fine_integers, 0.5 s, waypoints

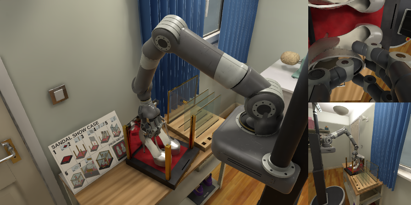R 544 41 959, -22 3 -98, -97 -10 21, 3, tips 0 -9 175, 30 -4 174, 0 17 179, -30 -4 173. Base. Camera -90 733 1814, 54 -61 -57, -77 -64 -4
54441,4077,95908,22261,-20145,-2692,326,0,-926,17498,3034,-391,17368,0,1730,17938,-3034,-383,17308,0,0,0

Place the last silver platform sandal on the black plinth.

54453,4088,95795,22270,-20184,-2650,0,0,473,16898,3034,-460,17338,0,-970,16638,-3034,-307,17312,14,0,3
